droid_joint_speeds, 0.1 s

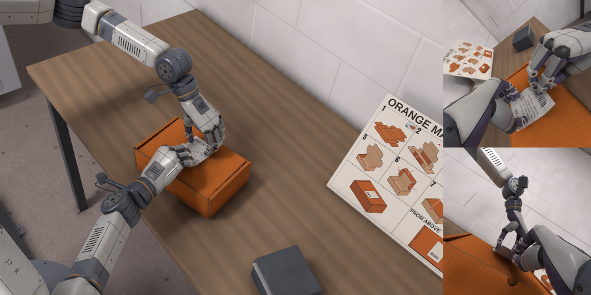R joints 20 39 -63 103 95 34 -57, 544 -58 936, 76 41 -51, 46 23 86, 0, tips 15 40 123, 20 51 126, 4 52 124, -12 45 121, -27 49 109. L joints 71 20 -89 75 80 -44 -9, 606 -24 923, 0 0 -100, -47 88 0, 44, tips 15 -17 124, 21 -76 126, 4 -77 125, -12 -77 122, -27 -79 109. Torso joints 780. Base. Camera 274 -779 1798, 32 60 -73, 91 -40 7

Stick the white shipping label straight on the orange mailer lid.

[0.01, 0.00, 0.00, -0.02, -0.01, -0.01, 0.02, 1.00, 0.000, 0.000, 0.000, 0.000, 0.000, 0.000, 0.000, 0.000, 0.000, 0.000, 0.000, 0.000, 0.000, 0.000, 0.000, -0.03, -0.05, 0.01, -0.09, 0.01, 0.02, -0.06, 0.54, 0.000, 0.000, 0.000, 0.000, 0.000, 0.000, 0.000, 0.000, 0.000, 0.000, 0.000, 0.000, 0.000, 0.000, 0.000, 0.000, 0.000, 0.000, 0.00]
